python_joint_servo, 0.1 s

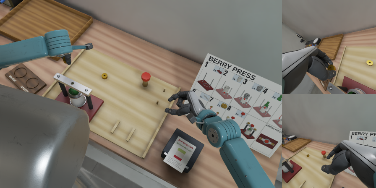R joints 52 53 -68 106 77 -28 48, 468 -101 225, -15 73 -66, 98 20 0, 15, tips 15 25 125, 15 68 126, 7 44 74. L joints 45 48 -49 116 25 -112 97, 454 322 212, 1 0 -100, -57 -82 -1, 20, tips 15 -28 124, 21 -63 125, 4 -63 125. Torso joints 448. Camera 50 -179 960, 47 21 -86, 49 -87 5
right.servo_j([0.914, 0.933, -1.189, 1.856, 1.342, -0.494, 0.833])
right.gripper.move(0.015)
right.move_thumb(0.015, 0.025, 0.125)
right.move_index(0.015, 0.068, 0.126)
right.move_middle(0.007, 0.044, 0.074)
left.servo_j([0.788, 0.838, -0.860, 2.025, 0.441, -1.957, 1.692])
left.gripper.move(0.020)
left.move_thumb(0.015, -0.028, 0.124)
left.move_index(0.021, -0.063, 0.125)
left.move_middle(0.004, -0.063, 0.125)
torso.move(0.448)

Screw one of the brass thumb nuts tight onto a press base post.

right.servo_j([0.915, 0.933, -1.188, 1.857, 1.342, -0.495, 0.835])
right.gripper.move(0.016)
right.move_thumb(0.015, 0.026, 0.125)
right.move_middle(0.006, 0.044, 0.074)
left.servo_j([0.833, 0.923, -0.964, 2.144, 0.542, -2.019, 1.867])
left.gripper.move(0.005)
left.move_thumb(0.016, -0.038, 0.121)
left.move_index(0.021, -0.057, 0.123)
left.move_middle(0.004, -0.060, 0.124)
